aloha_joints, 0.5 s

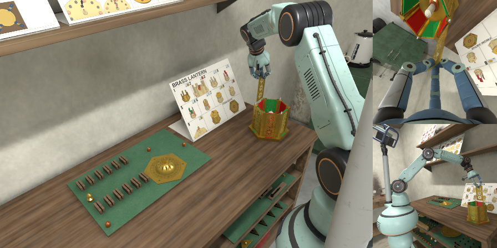R joints 34 39 70 -23 54 -24, 504 -451 1079, 0 -44 -90, 100 3 -1, 0, tips 0 -8 146, 5 4 146, -5 4 146. Torso joints 312. Base. Camera -62 533 1587, 61 -55 -57, -69 -72 -5
[0.599, 0.685, 1.222, -0.406, 0.938, -0.414, 0.00, 0.000, -0.008, 0.146, 0.005, 0.004, 0.146, -0.005, 0.004, 0.146, 0.312, 0.000, 0.000, 0.000]

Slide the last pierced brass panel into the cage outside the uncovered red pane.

[0.599, 0.691, 1.242, -0.413, 0.915, -0.402, 0.14, 0.000, 0.012, 0.133, -0.018, -0.011, 0.125, 0.019, -0.011, 0.126, 0.312, 0.000, 0.000, 0.000]
